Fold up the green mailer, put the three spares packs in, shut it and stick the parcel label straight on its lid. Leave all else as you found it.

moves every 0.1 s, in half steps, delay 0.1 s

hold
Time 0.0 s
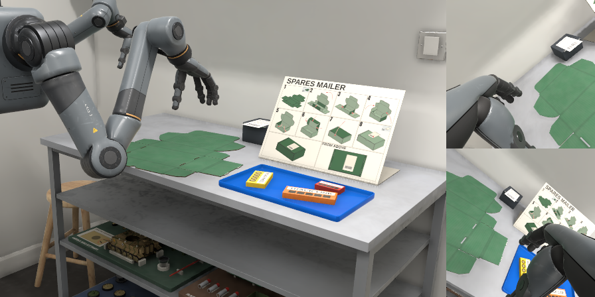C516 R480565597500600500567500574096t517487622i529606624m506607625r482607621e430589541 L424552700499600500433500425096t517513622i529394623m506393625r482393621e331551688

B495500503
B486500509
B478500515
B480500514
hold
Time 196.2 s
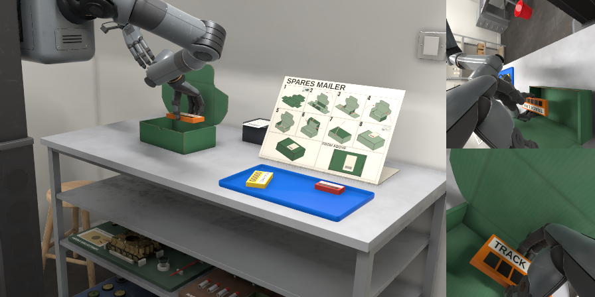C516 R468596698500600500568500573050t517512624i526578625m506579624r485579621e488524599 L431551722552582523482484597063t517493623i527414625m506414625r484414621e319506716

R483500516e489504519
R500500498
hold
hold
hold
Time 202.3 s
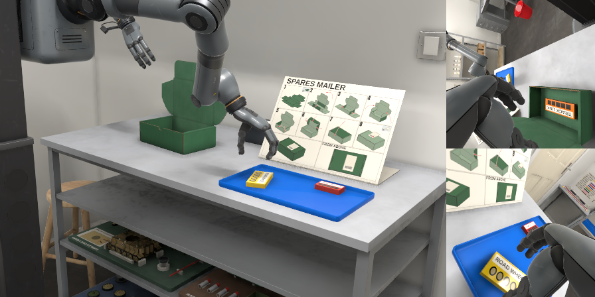C516 R528604605500600500596500472069t517504624i527589625m506590625r484590621e489501541 L431551722552582523482484597063t517493623i527414625m506414625r484414621e319506716

R500500500
hold
hold
hold
R504526501t500496500i500503500m500504500r500503500
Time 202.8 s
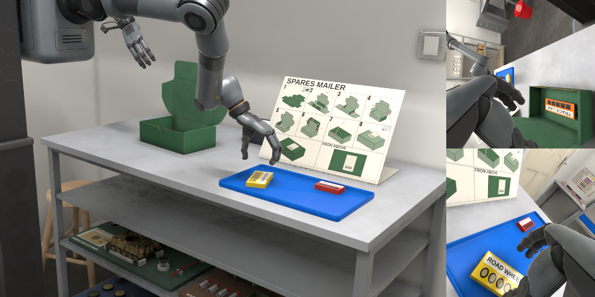C516 R529605602500600500595500469069t517504624i527589625m506590625r484590621e489501541 L431551722552582523482484597063t517493623i527414625m506414625r484414621e319506716

R506550501
R504554501t500497500m500503500r500503500
R504546503
R502538500
R500532500
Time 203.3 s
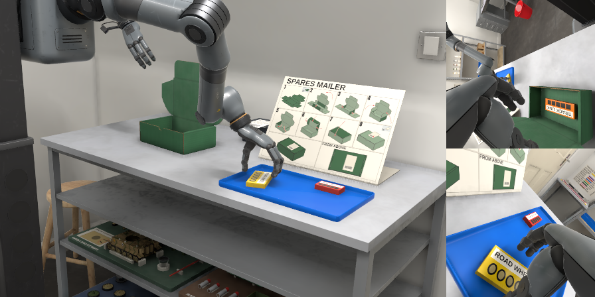C516 R530616603499600500595500469075t517501624i528592625m506593625r483593621e489509544 L431551722552582523482484597063t517493623i527414625m506414625r484414621e319506716

R500518500500498498500
hold
hold
Rt500503500i500498500m500498500r500497500
Rt500508500i499492500m500492500r501492500
Rt500512500i499489500m500488500r501488500
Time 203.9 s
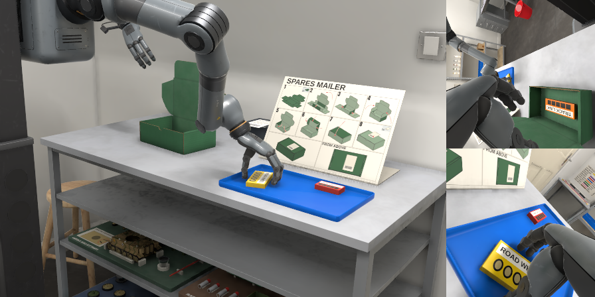C516 R530620603500600500595500470075t517501624i528592625m506593625r483593621e489513545 L431551722552582523482484597063t517493623i527414625m506414625r484414621e319506716

Rt500511500i499489500m500488500r501488500
Rt500511500i499490500m500489500r501489500
Rt500501500i500499500m500500499r500495500
Rt500507499i500498499m500501499r500499500
Rt501514498i500496499m500500499r500499500
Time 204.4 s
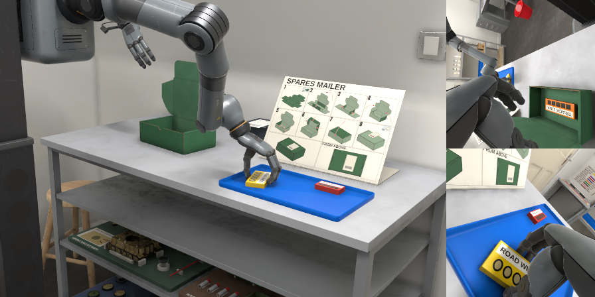C516 R530620603500600500595500470052t517510624i527580625m506579625r485578621e489513544 L431551722552582523482484597063t517493623i527414625m506414625r484414621e319506716

Rt501516498i500493499m500497499
Rt501516498i499490499m500494499
Rt500516498i499489499m500493499
hold
hold
